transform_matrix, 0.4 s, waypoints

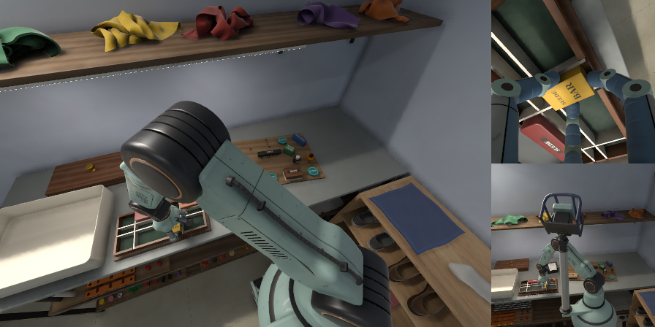R 337 379 57, 2 1 -100, -49 87 1, 37, tips 0 -26 146, 22 13 146, -23 13 146. Base. Head -19 53. Camera 39 186 765, 57 -19 -80, -32 -95 0
matrix: -0.872 -0.488 0.016 0.337 -0.488 0.873 0.015 0.379 -0.021 0.005 -1.000 0.057; gripper: 0.037; thumb: 0.000 -0.026 0.146; index: 0.022 0.013 0.146; middle: -0.023 0.013 0.146
base: 0.000 0.000 0.000
head: -0.323 0.921

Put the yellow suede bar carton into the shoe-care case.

matrix: -0.872 -0.489 0.016 0.337 -0.488 0.873 0.015 0.379 -0.021 0.005 -1.000 0.057; thumb: 0.000 -0.028 0.146; index: 0.023 0.014 0.146; middle: -0.024 0.014 0.146
